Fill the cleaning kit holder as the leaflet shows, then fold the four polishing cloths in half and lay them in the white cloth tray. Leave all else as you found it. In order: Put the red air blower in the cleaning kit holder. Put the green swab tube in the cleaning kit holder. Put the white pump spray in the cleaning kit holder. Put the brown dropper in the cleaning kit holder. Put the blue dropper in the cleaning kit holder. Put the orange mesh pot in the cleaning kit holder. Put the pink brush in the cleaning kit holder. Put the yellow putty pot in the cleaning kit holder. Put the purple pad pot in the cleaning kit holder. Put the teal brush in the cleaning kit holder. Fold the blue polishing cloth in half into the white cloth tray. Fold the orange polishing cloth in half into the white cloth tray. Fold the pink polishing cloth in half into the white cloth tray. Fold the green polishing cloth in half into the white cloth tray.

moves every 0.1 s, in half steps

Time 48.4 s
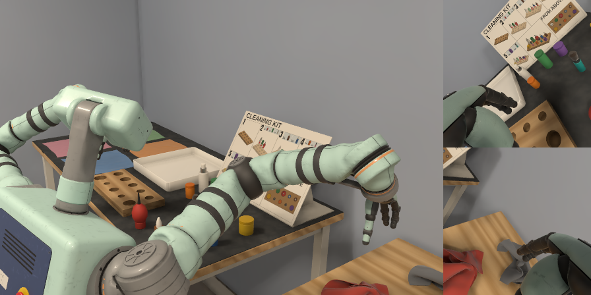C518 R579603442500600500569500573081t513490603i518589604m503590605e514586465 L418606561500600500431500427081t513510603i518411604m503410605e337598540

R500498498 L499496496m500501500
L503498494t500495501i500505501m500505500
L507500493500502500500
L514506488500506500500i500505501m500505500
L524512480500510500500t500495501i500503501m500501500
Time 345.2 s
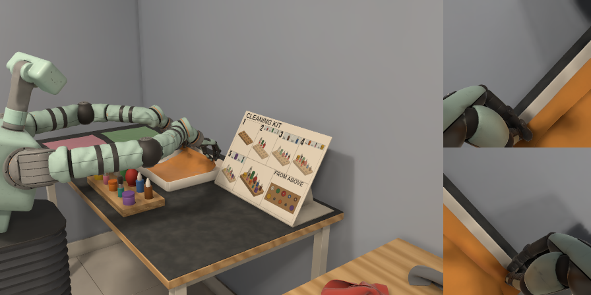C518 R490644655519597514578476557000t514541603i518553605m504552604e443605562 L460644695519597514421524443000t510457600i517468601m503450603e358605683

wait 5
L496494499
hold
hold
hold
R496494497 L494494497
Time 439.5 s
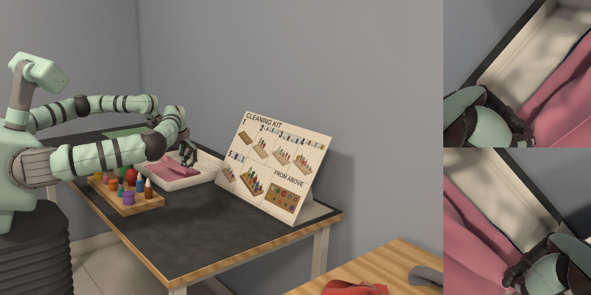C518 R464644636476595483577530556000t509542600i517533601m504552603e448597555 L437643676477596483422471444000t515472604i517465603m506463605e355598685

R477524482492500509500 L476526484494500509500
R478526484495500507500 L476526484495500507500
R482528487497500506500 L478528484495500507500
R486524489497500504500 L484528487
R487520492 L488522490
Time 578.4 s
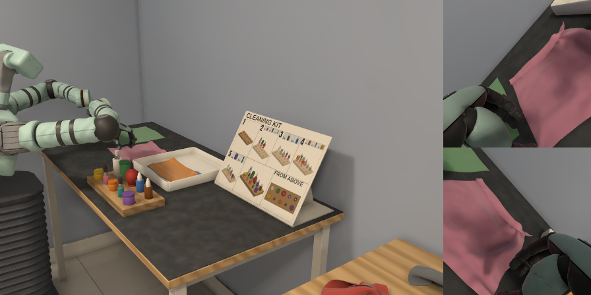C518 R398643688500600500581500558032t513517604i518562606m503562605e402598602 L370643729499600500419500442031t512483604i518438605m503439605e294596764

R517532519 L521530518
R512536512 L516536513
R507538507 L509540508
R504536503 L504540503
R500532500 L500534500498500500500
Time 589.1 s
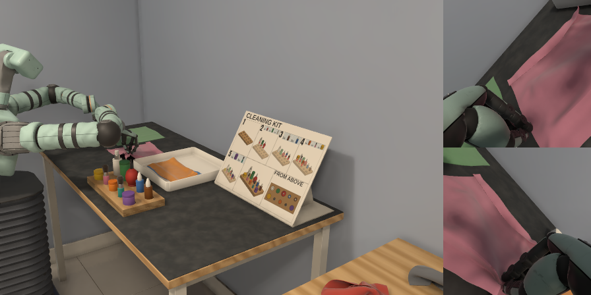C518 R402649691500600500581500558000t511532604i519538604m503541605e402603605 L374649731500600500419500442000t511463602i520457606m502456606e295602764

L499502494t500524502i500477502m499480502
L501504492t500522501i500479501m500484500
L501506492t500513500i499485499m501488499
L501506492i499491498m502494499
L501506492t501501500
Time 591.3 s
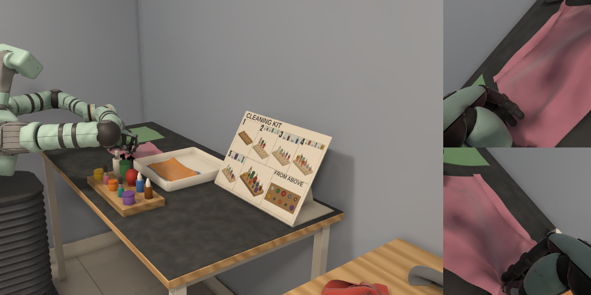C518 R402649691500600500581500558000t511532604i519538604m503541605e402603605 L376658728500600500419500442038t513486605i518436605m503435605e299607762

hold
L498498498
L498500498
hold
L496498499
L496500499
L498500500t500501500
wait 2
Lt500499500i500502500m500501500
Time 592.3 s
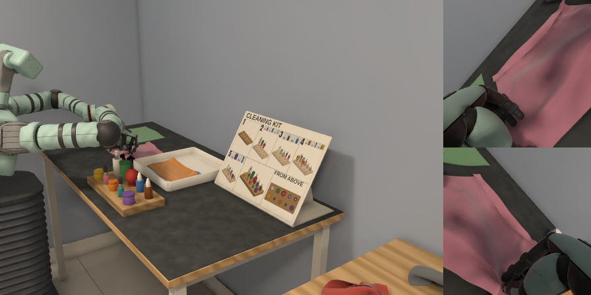C518 R402649691500600500581500558000t511532604i519538604m503541605e402603605 L376659728500600500419500442038t513485605i518436605m503435605e299608762

Lt500495500i500505500m500504500
L498502500
Lt500495500i500505500m500505500
L498500500t500494500i500506500m500504501
Li500506500m500504501
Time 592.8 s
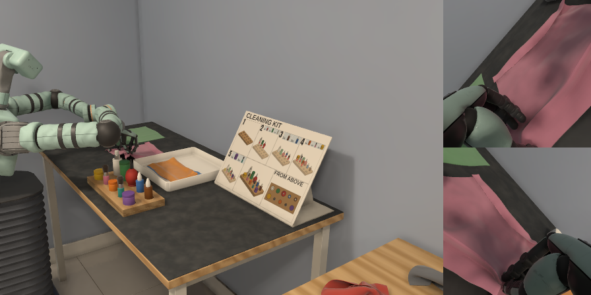C518 R401649691500600500581500558000t511532604i519538604m503541605e402603605 L376658728500600500419500442030t512484605i518442606m503440606e299608762

Lt500493500i500506500m500505500
L498502500t500498500i500506500m500506500
Li500506499m500506499
Lt500500499i500506499m500506499
Li500504500m500506499
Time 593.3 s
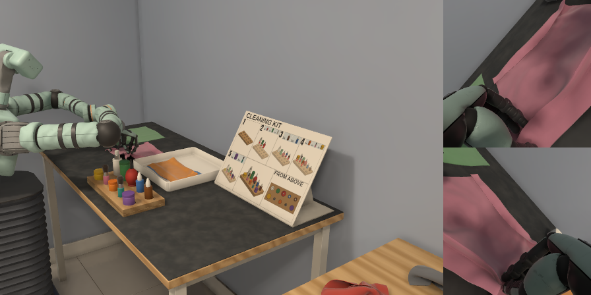C518 R402649691500600500581500558000t511532604i519538604m503541605e402603605 L376658728500600500419500442020t512482605i518452605m503447605e299608762

Lm500505500
Lm500504500
Lt501490498i499505498m501501499
Lt502479495i499511495m501505497
Lt503470490i499516492m501507496
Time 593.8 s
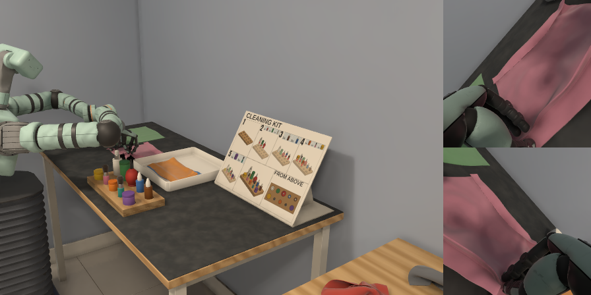C518 R402649691500600500581500558000t511532604i519538604m503541605e402603605 L376659728500600500419500442003t513472602i517459603m504453603e299608762

Lm500507497
L498500500i500512495
Lm500503500
L498502500t504481492i502513494
Lt503480492i500515494m500503500
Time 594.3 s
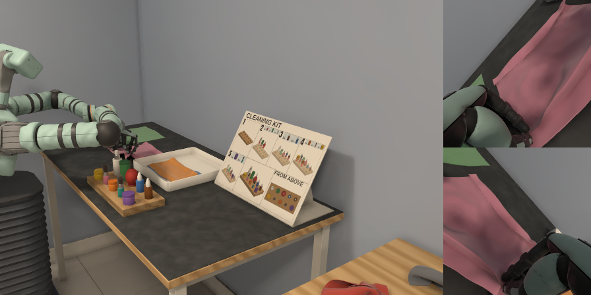C518 R401649691500600500581500558000t511532604i519538604m503541605e402603605 L376659728500600500419500442000t513470602i516459603m504459602e299608762

hold
Lt502481493i500514495
Lt502482494i499512495m500502500
Lt501487496i499509497m500500501
Lt501490498i500506498m500499502
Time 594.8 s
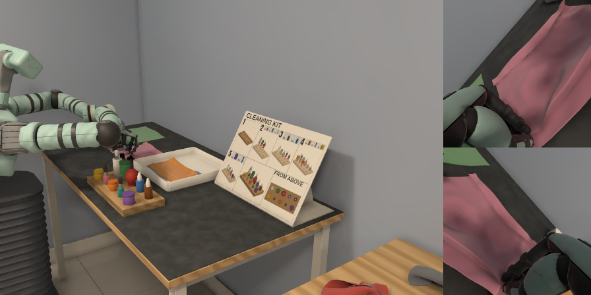C518 R401649691500600501581500558000t511532604i519538604m503541605e402603605 L376659727500600500419500442000t512472604i516461604m504460602e299608762

Lt501493498i500504498
Lt501494499i501503499
Lt500495499m500498502
Lt500495499i501501500
hold
L498502502t500491498i499504498m500501500
Lt501486496i499507497m500502499
L498500502t501484495i498508496m500503499
hold
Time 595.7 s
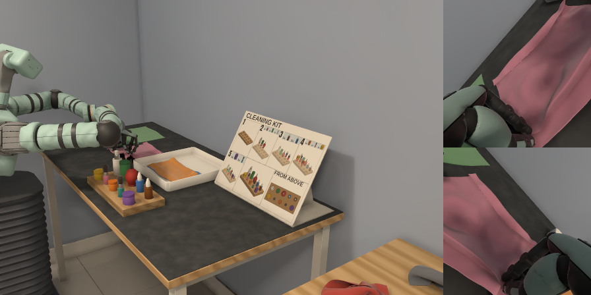C518 R402649691500600500581500558000t511532604i519538604m503541605e402603605 L376658728500600500419500442000t512471605i516461604m504460604e299608762

L498502502i499509496
hold
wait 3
L498500502
L498498502
L498494500
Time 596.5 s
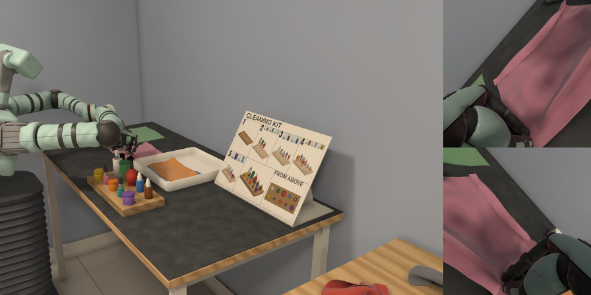C518 R402649691500600500581500558000t511532604i519538604m503541605e402603605 L376658728500600500419500442000t511472605i515462604m504461604e299608762

L498490500
L498484500
L498478500
L498478500500502500500
L498480500
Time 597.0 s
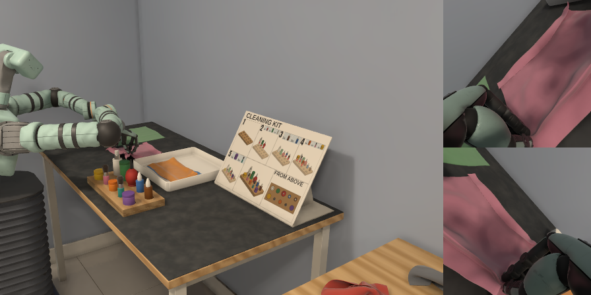C518 R402649691500600500581500558000t511532604i519538604m503541605e402603604 L376654728500600500418500442000t511471604i515462604m504461604e298605762

L498480500
L498480500
L498482500
L498484500
L498488500
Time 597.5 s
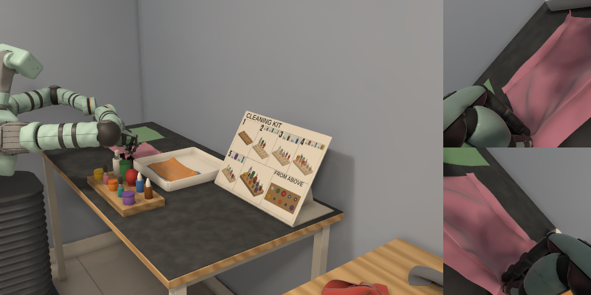C518 R402649691500600500581500558000t511532604i519538604m503541605e402603604 L376650728500600500418500442000t511471604i515462604m504461604e298603762

L498492500
hold
L498496500
hold
hold
R496494499 L498494500
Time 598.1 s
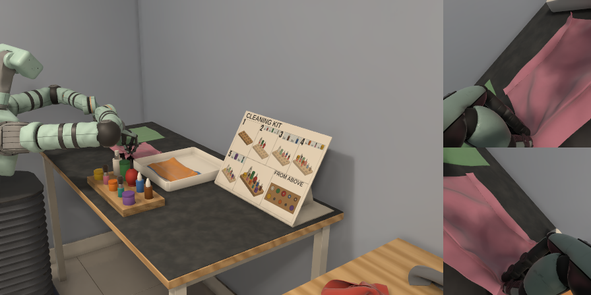C518 R402649691500600500581500558000t511532604i519538604m503541605e402603605 L376649728500600500418500442000t511471604i515462604m504461604e298602762

R496488499 L496490499
R496482499 L496482499
R496474499 L494474499
R494466499 L494464501
R494458499 L492458501
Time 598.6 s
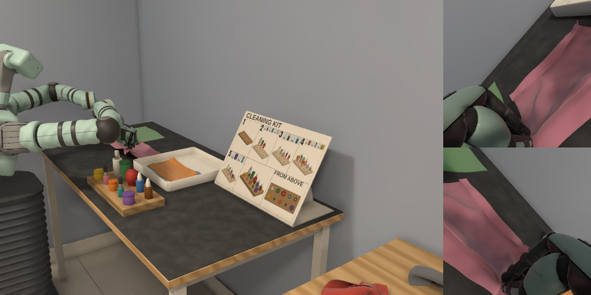C518 R401643691500600501581500558000t511532604i519538604m503541605e402600605 L375643729500600500418500442000t511471604i515462604m504461604e297599763

R494454499 L492454501500498500500
R494452499 L492452501
R492450499498500500500 L492450501
R492450501 L490450500
R492450501 L489450502
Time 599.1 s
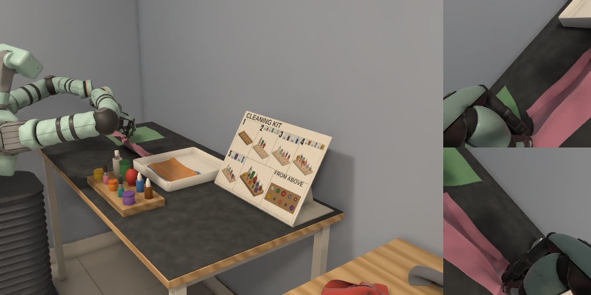C518 R399630691500600500581500558000t511532604i519538604m503541605e401592605 L373630729500600500419500442000t511471604i515462604m504461604e295591762

R490452500 L489450502
R490452500 L488452500
R489452502 L487452502
R487452502 L487452502
R487452502 L487452502500498500500
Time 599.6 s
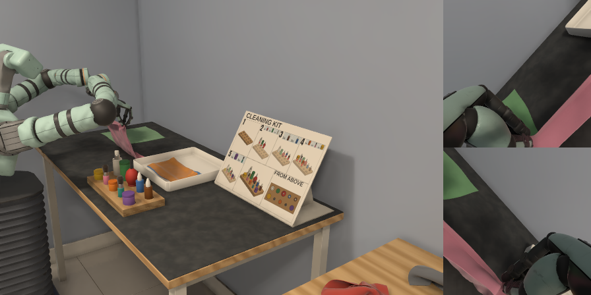C518 R397617692500600500581500558000t511532604i519538604m503541605e399585607 L370617730500600500419500442000t511471604i515462604m504461604e292584762

R487450502 L487450502
R490450500 L488450500
R490452500 L486452500
R487452502 L486452500
R487452502 L487452502
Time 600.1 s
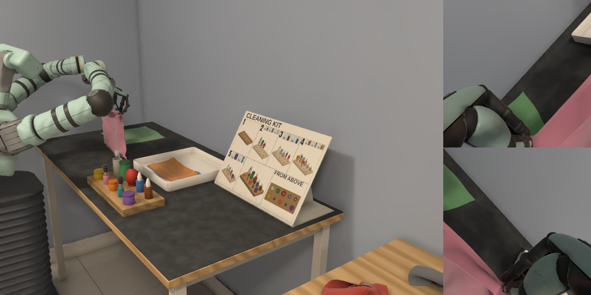C518 R394604693500600500581500558000t511532604i519538604m503541605e396578609 L367605730500600500419500441000t511471604i515462604m504461604e289576761

R487452502 L487452502
R487452502 L487450502
R489452502 L486452502
R490454500 L488454500
R490458500 L490458500
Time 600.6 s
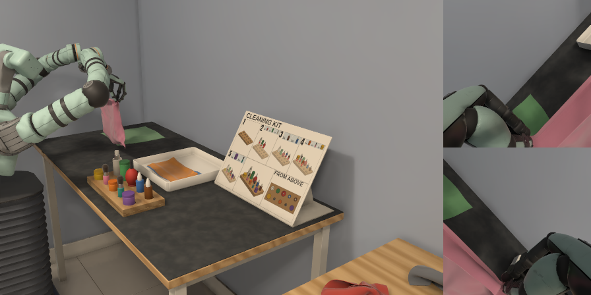C518 R391592693500600500581500558000t511532604i519538604m503541605e393570611 L364592731500600500419500441000t511471604i515462604m504461604e286570759

R492464501 L490464500
R492472501500498500500 L492472501
R494480501 L494480501
R496488499 L496488499500498500500
L496492497
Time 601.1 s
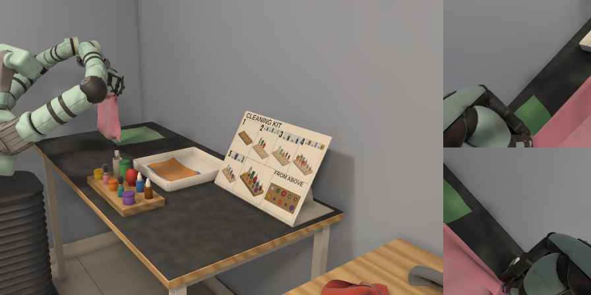C518 R390587694500600499581500559000t511532604i519538604m503541605e391567612 L363587731500600500420500440000t511471604i515462604m504461604e285567757

R498496498
hold
hold
hold
hold
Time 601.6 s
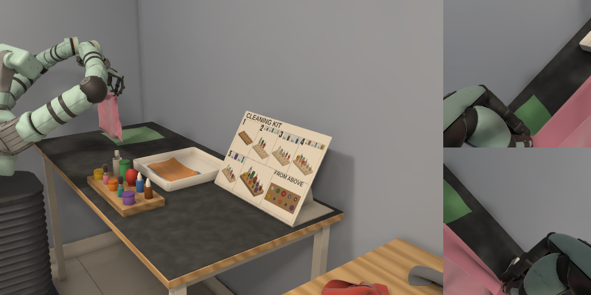C518 R390587694500600499581500559000t511532604i519538604m503541605e391567612 L363587731500600500420500440000t511471604i515462604m504461604e285566757

hold
hold
hold
hold
hold
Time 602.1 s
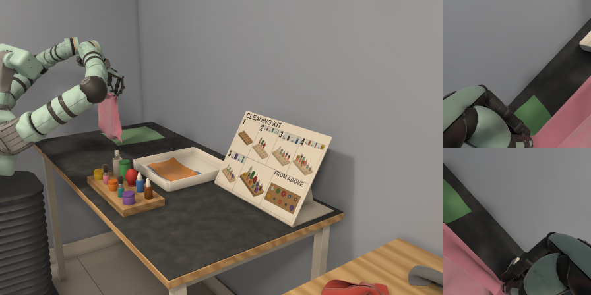C518 R390587694500600499581500559000t511532604i519538604m503541605e391567612 L363587731500600500420500440000t511471604i515462604m504461604e285566757

hold
hold
hold
hold
hold
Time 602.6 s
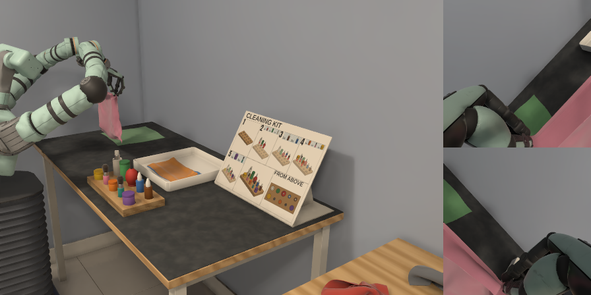C518 R390587694500600499581500559000t511532604i519538604m503541605e391567612 L363587731500600500420500440000t511471604i515462604m504461604e285566757

hold
hold
hold
hold
hold
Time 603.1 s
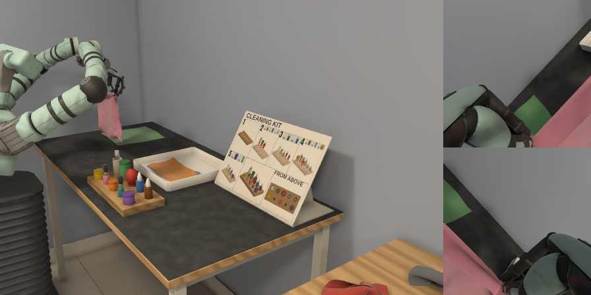C518 R390587694500600499581500559000t511532604i519538604m503541605e391567612 L363587731500600500420500440000t511471604i515462604m504461604e285566757

hold
hold
hold
hold
B500498500
B499490500
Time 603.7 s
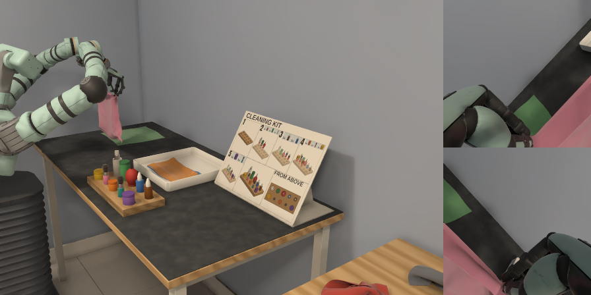C518 R390587694500600499581500559000t511532604i519538604m503541605e391567612 L363587731500600500420500440000t511471604i515462604m504461604e285566757

B499480500
B499470500
L506496489 B498460500
B497452500
B497446499
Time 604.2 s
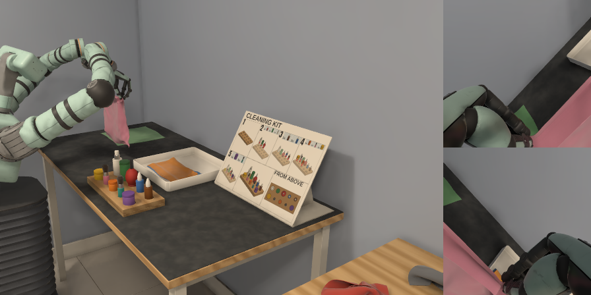C518 R402587675500600499581500559000t511532604i519538604m503541605e401567596 L375587713500600500420500440000t511471604i515462604m504461604e295566741

R496496497 B497440499
B497437500
B497434500
B497434499
B497436499
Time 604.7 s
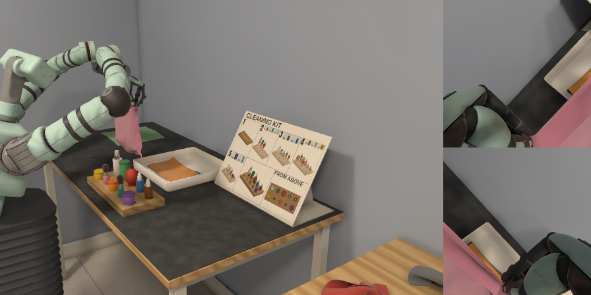C518 R422587645500600500581500559000t511532604i519538604m503541605e420567566 L395587683500600500420500441000t511471604i515462604m504461604e315567712

B497439500
B497444500
B497451499
B498459499
B499468500
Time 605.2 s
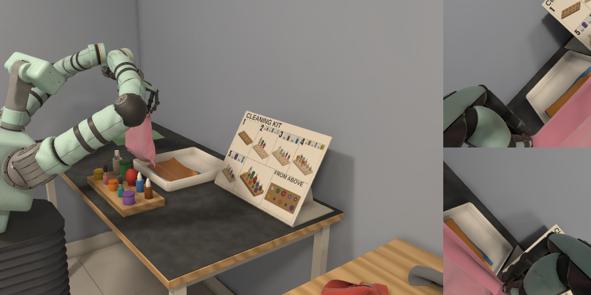C518 R437587621500600500581500559000t511532604i519538604m503541605e436567542 L410587659500600500419500441000t511471604i515462604m504461604e331567688

B499478500
B499489500
hold
hold
hold
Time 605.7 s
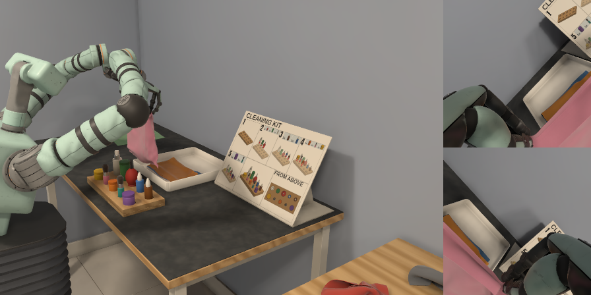C518 R439587619500600499581500559000t511532604i519538604m503541605e440567537 L411587657500600500420500441000t511471604i515462604m504461604e334567682

hold
hold
hold
hold
hold
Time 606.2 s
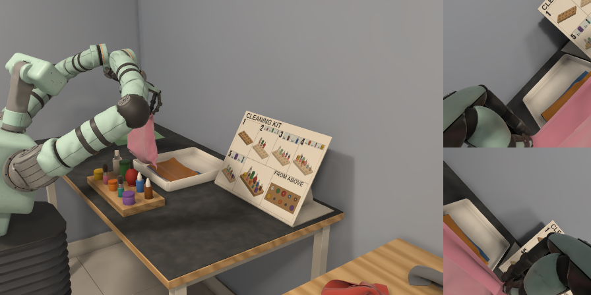C518 R439587618500600500581500559000t511532604i519538604m503541605e440567536 L412587656500600500419500441000t511471604i515462604m504461604e334567682

hold
hold
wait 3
R496498499 L496498499
R494502499 L494502499
R492506499 L492504499
